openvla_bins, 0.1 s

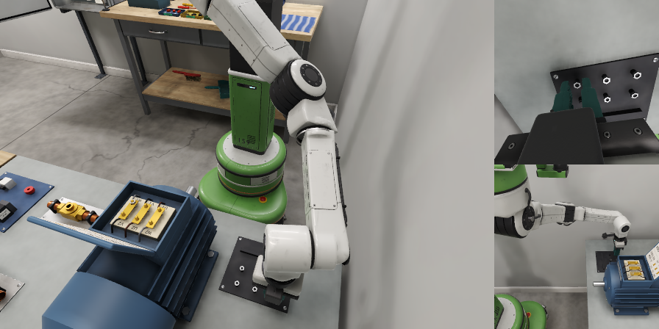R 62 295 590, -1 70 72, -95 -22 21, 18. Base. Camera 664, 0 -70 -71

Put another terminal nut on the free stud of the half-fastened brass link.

128 129 129 128 128 128 49 128 128 128
